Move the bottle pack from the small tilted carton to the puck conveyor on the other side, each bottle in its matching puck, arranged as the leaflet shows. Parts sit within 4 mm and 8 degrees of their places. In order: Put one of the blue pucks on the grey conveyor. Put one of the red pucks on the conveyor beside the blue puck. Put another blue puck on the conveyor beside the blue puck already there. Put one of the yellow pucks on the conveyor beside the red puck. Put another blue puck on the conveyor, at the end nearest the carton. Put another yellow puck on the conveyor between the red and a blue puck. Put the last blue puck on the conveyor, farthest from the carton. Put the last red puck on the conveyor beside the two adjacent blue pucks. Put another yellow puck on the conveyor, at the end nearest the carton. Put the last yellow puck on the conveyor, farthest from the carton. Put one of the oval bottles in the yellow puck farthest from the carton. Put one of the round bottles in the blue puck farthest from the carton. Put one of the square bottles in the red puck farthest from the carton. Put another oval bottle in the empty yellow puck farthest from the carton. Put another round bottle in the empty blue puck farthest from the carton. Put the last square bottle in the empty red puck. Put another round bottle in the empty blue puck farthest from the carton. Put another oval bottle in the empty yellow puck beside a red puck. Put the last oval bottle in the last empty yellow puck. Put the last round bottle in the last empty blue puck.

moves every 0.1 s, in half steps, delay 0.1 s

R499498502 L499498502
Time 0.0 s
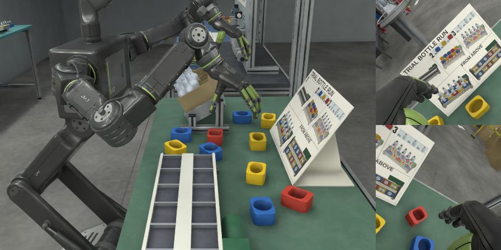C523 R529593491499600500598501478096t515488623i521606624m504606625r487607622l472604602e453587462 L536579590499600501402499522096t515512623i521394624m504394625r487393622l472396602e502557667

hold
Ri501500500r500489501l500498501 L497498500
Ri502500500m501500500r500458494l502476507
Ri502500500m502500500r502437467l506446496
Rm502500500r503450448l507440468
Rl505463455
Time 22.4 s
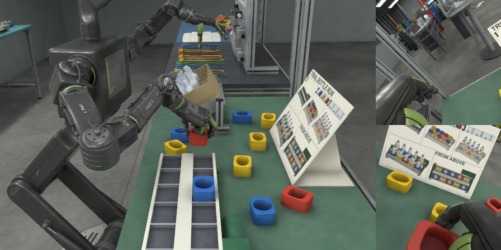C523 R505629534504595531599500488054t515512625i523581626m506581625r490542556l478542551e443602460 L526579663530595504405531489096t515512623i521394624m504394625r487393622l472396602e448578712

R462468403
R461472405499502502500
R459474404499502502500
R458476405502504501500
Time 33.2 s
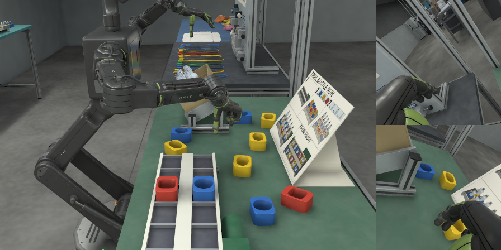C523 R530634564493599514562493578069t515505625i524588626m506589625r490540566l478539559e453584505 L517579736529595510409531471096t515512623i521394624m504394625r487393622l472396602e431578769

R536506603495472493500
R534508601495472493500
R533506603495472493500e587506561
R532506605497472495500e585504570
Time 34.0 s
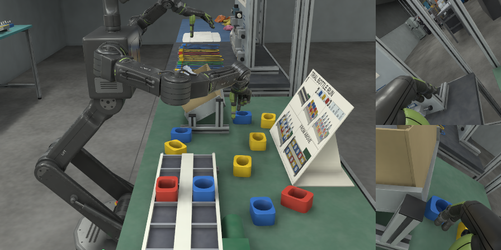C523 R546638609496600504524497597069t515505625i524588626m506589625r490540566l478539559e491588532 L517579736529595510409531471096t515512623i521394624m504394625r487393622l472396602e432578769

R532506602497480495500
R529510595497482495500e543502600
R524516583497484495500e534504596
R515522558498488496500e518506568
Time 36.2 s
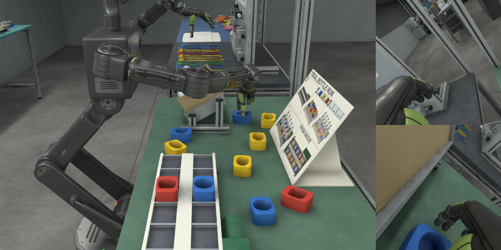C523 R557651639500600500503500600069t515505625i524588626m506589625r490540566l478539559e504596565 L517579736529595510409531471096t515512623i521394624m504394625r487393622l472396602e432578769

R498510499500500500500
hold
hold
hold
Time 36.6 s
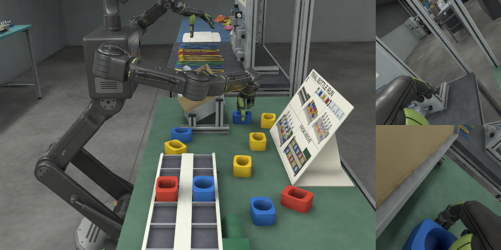C523 R557655639499600499503501600069t515505625i524588626m506589625r490540566l478539559e504597566 L517579736529595509409531471096t515512623i521394624m504394625r487393622l472396602e432578769

Rt500511500i500489500m500488500
R498498499
Rt500511500i500489500m500488500
Rt500503500i500500499m500499500
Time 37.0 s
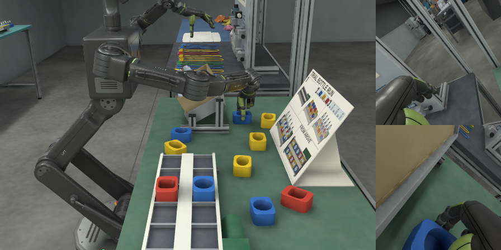C523 R557655639500600499503501600055t515510625i524580626m506580626r490540566l478539559e504597566 L517579736529595510409531471096t515512623i521394624m504394625r487393622l472396602e432578769

Rt501512499i499496500m500496499r500500498l500500498
Rt501522497i499492499m500492498r500500497
R498490496t501524496i499490499m500490497r500500497l501500497
R496476489500502500500t501525496i499487498m499487497r500500497
R495462468501508498500m499486497r500500497l501501498
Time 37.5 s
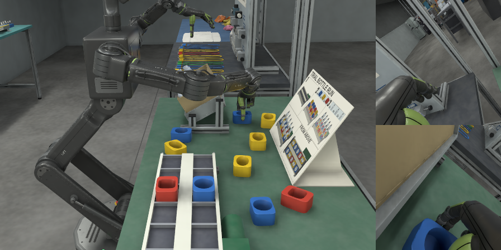C523 R557654638499600499503501600054t515512624i524581626m507581625r490540563l479540557e504597566 L518579736529595510409530471096t515512623i521394624m504394625r487393622l472396602e432578769

R493454438501514498500r500500497l501501498e488470432
R490454413500520500500m500487497r500500497l500500498e476468412
R487456400500524500500r500500497l500500498e468474408
R485464396502528501500e460478409
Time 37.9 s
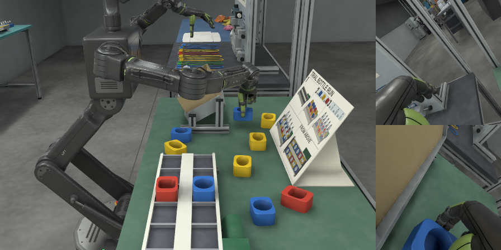C523 R555645624500600499515501599054t515512625i524580625m506580625r490540560l479540554e501592552 L517579736529595509409531471096t515512623i521394624m504394625r487393622l472396602e432578769

R484466395502530501500r500501498l500501498e451474410
R479468394500530500500
R478470396500532500500
R477470395500534500500r499501499l500501499
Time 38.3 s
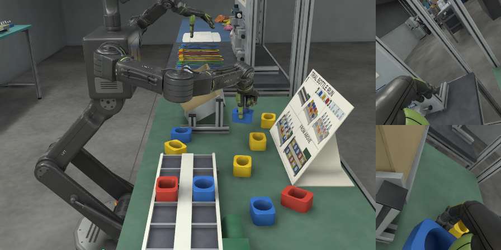C523 R552638601501600500537500593054t515512625i524580625m506580625r490541557l479541552e490587532 L517579736529595509409530471096t515512623i521394624m504394625r487393622l472396602e431578769

R474472395500534500500
R471476395500536500500e425482437
R470480397500536503500r500502499e422480443
R467482397500536503500
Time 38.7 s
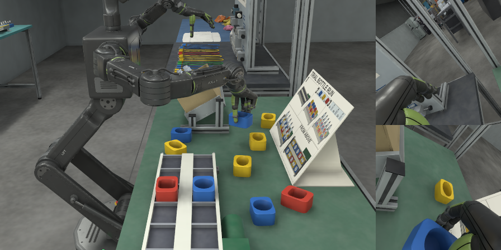C523 R546633578501600500561500580054t515512625i524580625m506580625r490542556l478542551e474583516 L517579736529595510409531471096t515512623i521394624m504394625r487393622l472396602e431578769

R464482395500536500500
R462482396500536500500
R461486398500538500500
R459490401500538500500
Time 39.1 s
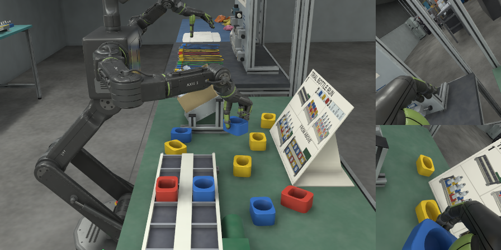C523 R538629556500600500580500560054t515512625i524580625m506580625r490543556l478542551e456581506 L517579736529595510409531471096t515512623i521394624m504394625r487393622l472396602e432578769

R456492398500536500500
R454494400499534502500
R453496401499534502500
R453496401500532500500
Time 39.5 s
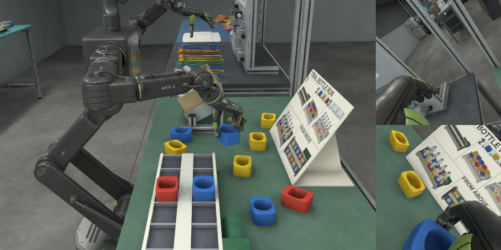C523 R528628534500600500593500536054t515512625i524580625m506580625r490543556l478542551e437580502 L517579736529595510409531471096t515512623i521394624m504394625r487393622l472396602e432578769

R452498403500532500500
R449502403500530500500
R446504404500528500500e432500505
R447508409499524502500e441504507
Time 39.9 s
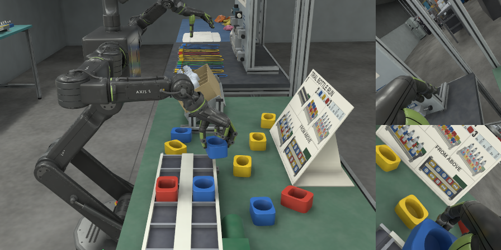C523 R517628512501600500599499513054t515512625i524580625m506580625r490543556l478542551e420579501 L517579736529595510409531471096t515512623i521394624m504394625r487393622l472396602e432578769

R452514416499522502500
R463520435500516500500
R479528463500510500500
R492522484
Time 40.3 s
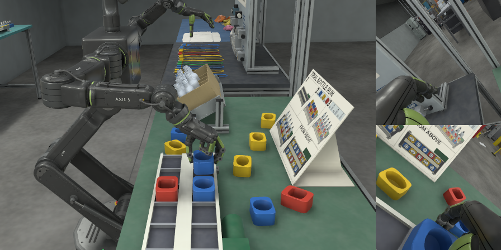C523 R507632496501600500600499498054t515512625i524580625m506580625r490543556l478542551e409579503 L517579735529595510409531471096t515512623i521394624m504394625r487393622l472396602e432579769

R500510497
R502500501
hold
hold
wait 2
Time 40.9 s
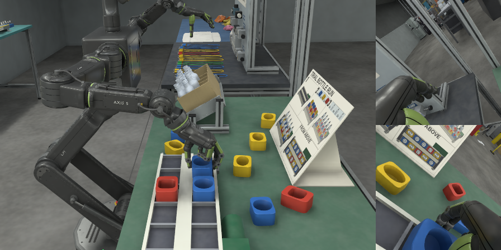C523 R507635495501600500600499497054t515512625i524580625m506580625r490543556l478542551e409579503 L517579736529595510409531471096t515512623i521394624m504394625r487393622l472396602e432579769

R505498504
hold
hold
hold
R502506501499502502500
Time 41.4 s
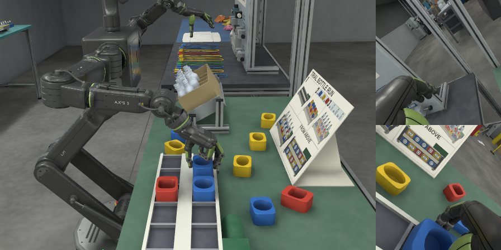C523 R507635495500600500600500497054t515512625i524580625m506580625r490543556l478542551e409579503 L517579736529595510409531471096t515512623i521394624m504394625r487393622l472396602e432579769

R503514500498504503500
R503516500
R503516500
R502514501
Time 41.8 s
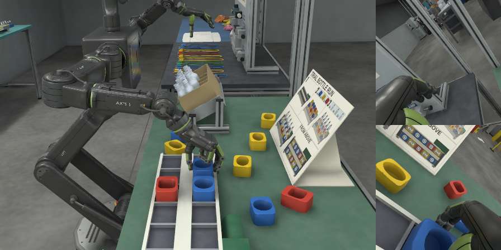C523 R507637495499600499600501496054t515512625i524580625m506580625r490543556l478542551e410578503 L517579736529595510409531471096t515512623i521394624m504394625r487393622l472396602e432579769

R502510501
R500504500
hold
hold
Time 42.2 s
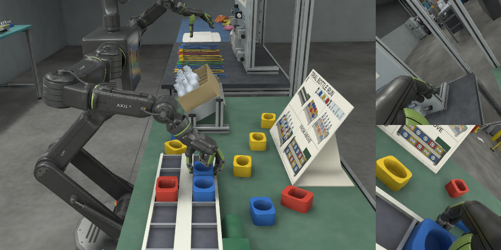C523 R507640495499600499600501496054t515512625i524580625m506580625r490543556l478542551e411578503 L517579736529595510409531471096t515512623i521394624m504394625r487393622l472396602e432579769

R502502501t501518497i500491499m500490498
Rt500506500i500497500m500497500
Rt500499500i500501500m500501500
Rt500497500i500503500m500503500
Rt500496500i500505500m500505500
Rt500494500i500508500m500508500r500498504l501498502
Rt500496500i500505500m500505500r500499503l500499503
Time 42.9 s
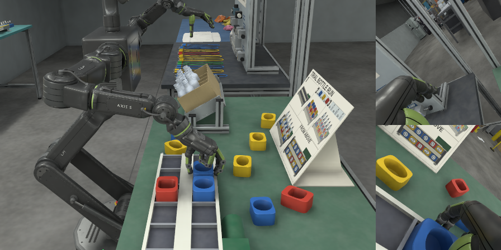C523 R507640495499600499600501496062t515508625i524585625m507585626r490543556l478542551e411578503 L517579736529595510409531471096t515512623i521394624m504394625r487393622l472396602e432579769

Rr500498507l500498505
R500496500r500500504
R500482500t500501500r500500504
R502462501r500500502l501500502
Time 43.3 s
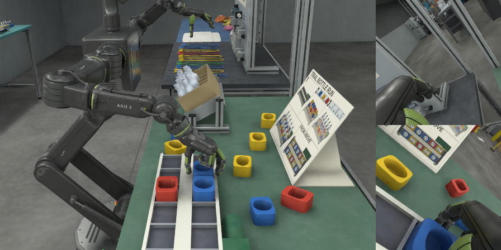C523 R507640495499600499600501496069t515505624i524589625m507589626r490541563l478539556e411578503 L517579736529595510409531471096t515512623i521394624m504394625r487393622l472396602e432579769

R508444512r500500502
R517436526r500500502l500500502
R535452553l500500502
R550476578r500499501
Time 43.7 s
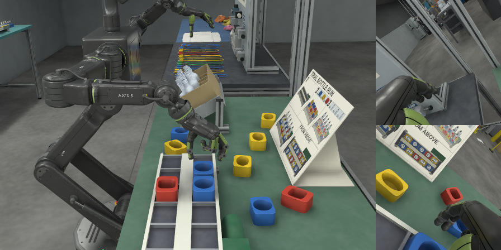C523 R510628499499600499600500496068t515505625i524589625m507589626r490541565l478539559e411578503 L517579736529595510409531471096t515512623i521394624m504394625r487393622l472396602e432579769

R559496590
R563506594500502500500
R562512593
R561516594
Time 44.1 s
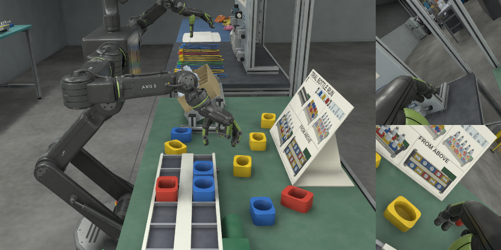C523 R523628518499600499600501495068t515505625i524589625m507589626r490540566l478539560e424579501 L517579736529595510409531471096t515512623i521394624m504394625r487393622l472396602e432579769

R561516594501500498500e589506504
R559516593501502498500e591504511
R559516593e593506518
R559518593e597506526
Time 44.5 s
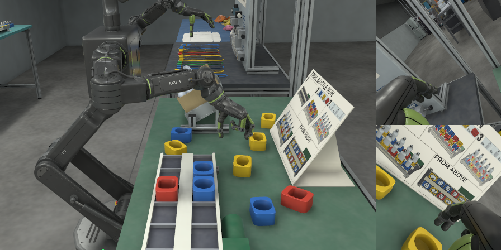C523 R536632538499600499600501494068t515505625i524589625m507589626r490540566l478539560e443581502 L517579736529595510409531471096t515512623i521394624m504394625r487393622l472396602e431578769

R560514591501502498500
R560514591
R559516593
R557516592
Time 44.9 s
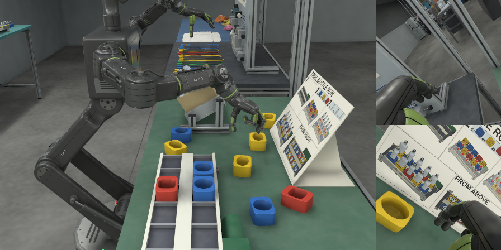C523 R550636559499600500600501493068t515505625i524589625m507589626r490540566l478539560e464583510 L517579736529595510409531471096t515512623i521394624m504394625r487393622l472396602e432578769

R556520588
R550524578
R535526553501502498500
R514528527e519510521
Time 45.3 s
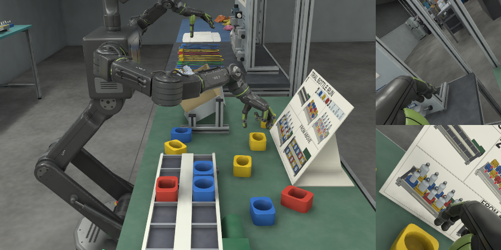C523 R562641577499600500600501493068t515505625i524589625m507589626r490540566l478539560e482586523 L518579736529595510409531471096t515512623i521394624m504394625r487393622l472396602e432578769

R502516507
R498502499
hold
hold
